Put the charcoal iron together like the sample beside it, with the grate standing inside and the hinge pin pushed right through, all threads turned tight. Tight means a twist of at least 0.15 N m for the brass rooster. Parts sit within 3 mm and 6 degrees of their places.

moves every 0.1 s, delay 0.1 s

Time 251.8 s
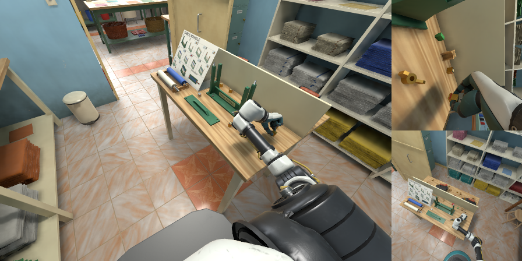C548 R597638372547582467571487569003t515533624i516559625m507544565r490540558l479540553e579612294 E471547

R481496490517508504500
R481496490517508504500m500501498r499501499l500501499
R482497491517508504500
R484497490517508504500
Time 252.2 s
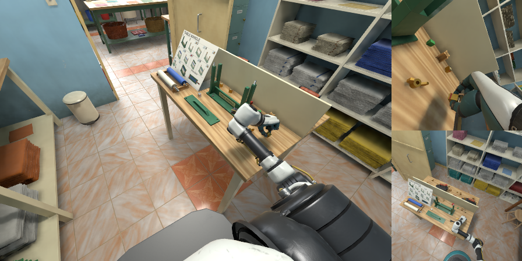C548 R589637369540590483579476556004t515533624i516559625m507545563r490541556l478542551e579614290 E471547

R485498490517508504500r500502499
R486499489516508505500
R486499489517508505500
R487499488517508505500
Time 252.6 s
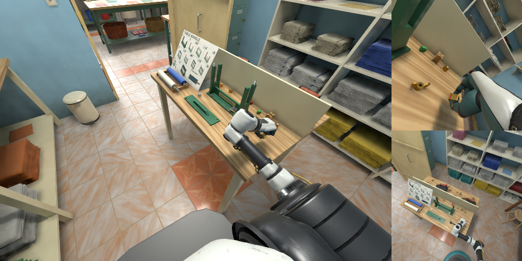C548 R583637365533594503587468538004t515533624i516559625m507545562r490543556l478542551e579617283 E471547

R488499487516508505500
R489499486516508505500
R489500485516508505500
R489500484516508506500
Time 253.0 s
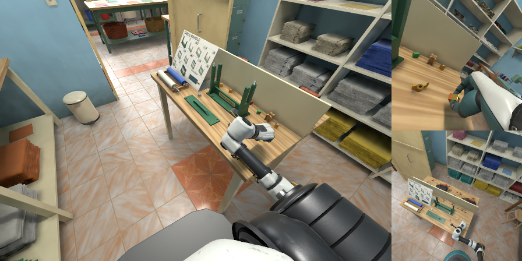C548 R579637361528594520592468522004t515533624i516559625m507545562r490543556l478542551e579619278 E471547

R489499484516508506500
R490500482516509506500
R490500481516509507500
R491500480515509507500
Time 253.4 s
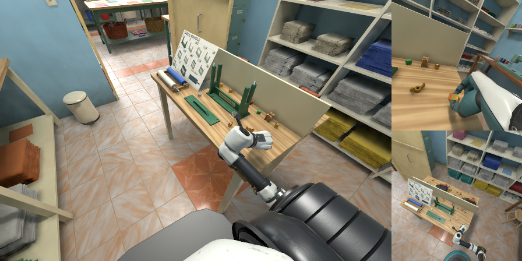C548 R575638355524589538596473504004t515533624i516559625m507545562r490543556l478542551e577622270 E471547

R492501479515510507500
R493502479515510507500
R494502480515509507500
R494503480515509507500
